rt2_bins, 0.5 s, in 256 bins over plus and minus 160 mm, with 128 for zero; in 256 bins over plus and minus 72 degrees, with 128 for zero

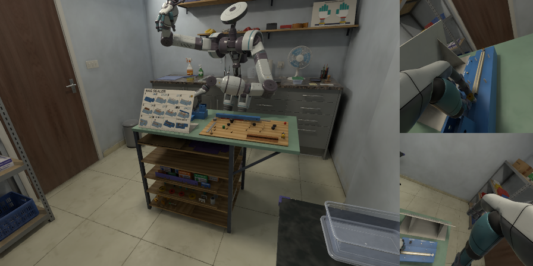R 651 -218 1495, 0 0 -100, 100 0 0, 119, tips 21 -14 152, 30 130 154, 6 130 155. L 629 -1 906, 6 -8 -100, -77 64 -10, 0, tips 21 -49 151, 32 -77 155, 6 -56 150. Base. Camera 1834 1042 1395, -70 -58 -41, -63 78 -4

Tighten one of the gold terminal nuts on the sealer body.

0 128 128 128 128 128 128 0 128 128 128 128 128 128 128 128 128 128 128 129 128 128 120 255 128 127 127 128 128 128 128 129 128 128 128 128
